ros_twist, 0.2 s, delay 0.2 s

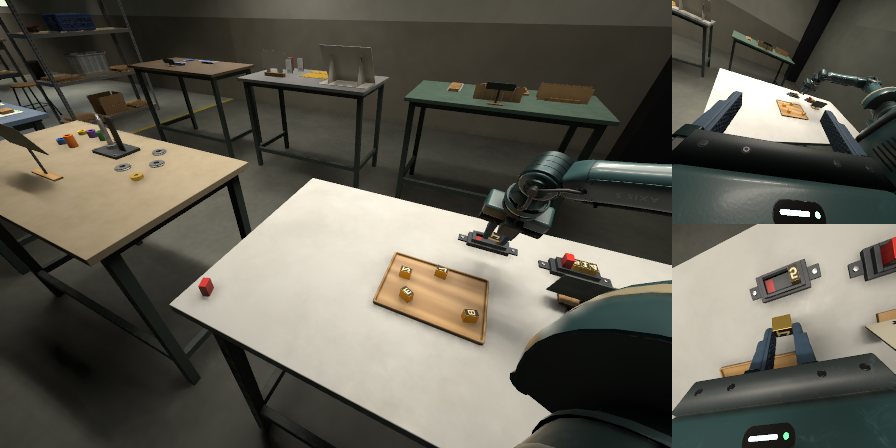R 385 -562 98, 29 -26 -92, -82 -57 -10, 25. L 368 190 319, 34 -94 -7, -91 -35 21, 110. Base. Head -25 38. Camera 107 -37 504, 71 -34 -62, -43 -90 0

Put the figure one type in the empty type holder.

right_twist: {linear: {x: 0.039, y: -0.060, z: 0.001}, angular: {x: 0.80, y: -0.33, z: -1.11}}
right_gripper: {position: 0.019}
left_twist: {linear: {x: 0.000, y: 0.000, z: 0.000}, angular: {x: 0.00, y: 0.00, z: 0.00}}
left_gripper: {position: 0.110}
cmd_vel: {linear: {x: 0.000, y: 0.000}, angular: {z: 0.00}}
head: {pan: 0.00, tilt: 0.00}
